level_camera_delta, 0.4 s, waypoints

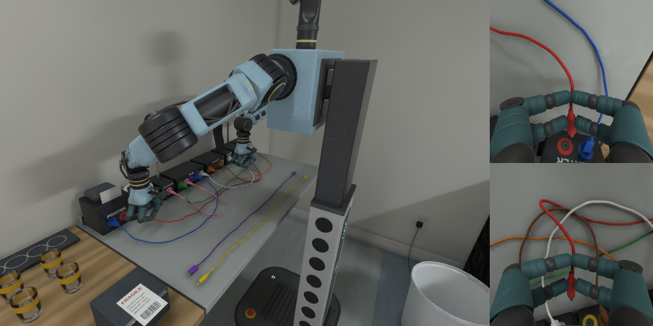R 7 520 1133, 4 100 -4, -80 1 -60, 0, tips 19 -6 109, 19 7 109, -19 11 107, -19 -11 107. L -315 521 698, 3 100 -1, -28 0 -96, 0, tips 19 6 109, 19 -7 109, -19 -11 107, -19 11 107. Base. Camera 566, 1 40 92, 100 -2 0

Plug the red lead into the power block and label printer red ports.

R409521499500457501501t500506495i500490493m500493495r500507495 L465522502501534501500t500494495i500509493m500507495r500493495 B500500500
